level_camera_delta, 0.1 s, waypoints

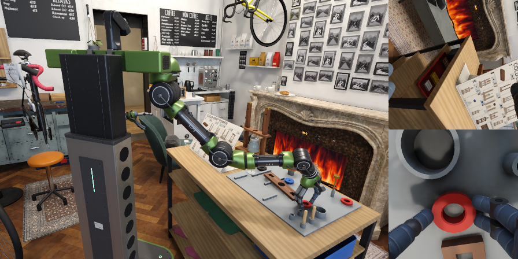R 537 626 881, 0 100 0, -97 0 -26, 43, tips 0 -31 145, 12 29 147, -12 30 147. L -350 474 1646, 87 40 30, 48 -84 -26, 126, tips 0 75 145, 12 -74 147, -12 -74 147. Base. Camera 657, 1 31 95, 100 -2 0

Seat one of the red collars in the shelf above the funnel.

R500500500501500500485t500511497i500493498m500491498 L500500500500500500500 B500500500
